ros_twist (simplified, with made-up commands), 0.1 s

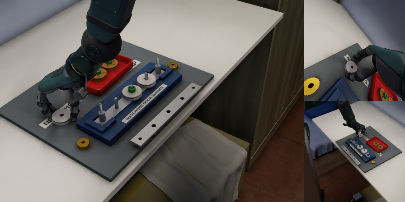R 484 -456 28, 2 -2 -100, 66 -75 3, 40, tips 15 19 124, 24 74 126, 7 74 125. Base. Camera 600 249 639, -34 -68 -65, -88 47 -3

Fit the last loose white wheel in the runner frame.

twist: {linear: {x: -0.002, y: 0.002, z: 0.055}, angular: {x: 0.00, y: 0.00, z: 0.00}}
gripper: {position: 0.025}
thumb: {thumb_x: 0.000, thumb_y: 0.000, thumb_z: 0.000}
index: {index_x: -0.004, index_y: -0.014, index_z: 0.002}
middle: {middle_x: 0.000, middle_y: 0.000, middle_z: 0.000}
cmd_vel: {linear: {x: 0.000, y: 0.000}, angular: {z: 0.00}}
